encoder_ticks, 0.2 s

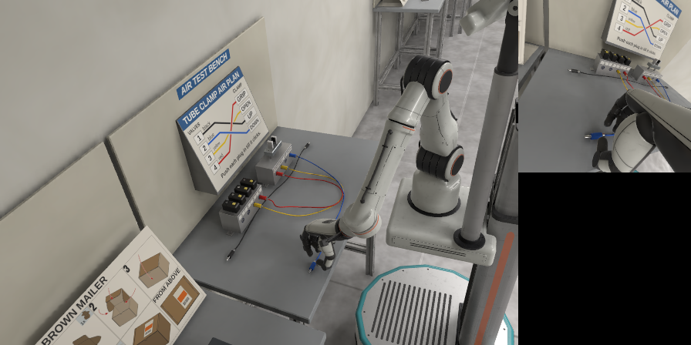R joints -65 14 131 -73 57 136, 379 335 23, 14 16 -98, 81 -59 2, 13, tips 24 42 155, 24 92 157, 9 62 105, -14 57 94, -31 56 85. Torso joints 525. Base. Camera 26 1228 1122, 39 -70 -60, -91 -40 -13
1304,2213,3541,1214,2695,3594,13,24,42,155,24,92,157,9,62,105,-14,57,94,-31,56,85,525,0,0,2048

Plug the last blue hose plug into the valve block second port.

1318,2196,3578,1149,2625,3607,13,24,42,155,24,91,157,9,62,106,-14,57,93,-30,55,84,525,0,0,2048
